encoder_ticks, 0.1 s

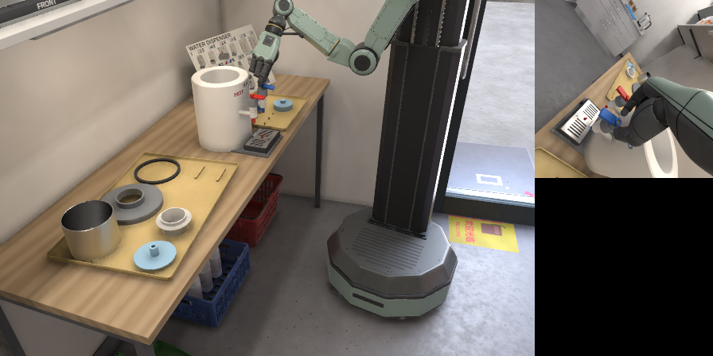R joints 79 18 106 40 -105 -80, 301 -476 1048, 8 -27 -96, 98 22 2, 15, tips 20 33 149, 20 80 150, 8 53 89, -13 48 80. Torso joints 772. Base. Camera 1676 371 1683, -71 -44 -55, -50 86 -4
2950,2256,3251,2505,856,1139,15,20,33,149,20,80,150,8,53,89,-13,48,80,772,0,0,2048

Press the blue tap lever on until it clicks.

2950,2261,3255,2506,849,1146,15,20,33,149,20,81,150,8,53,90,-13,48,80,772,0,0,2048
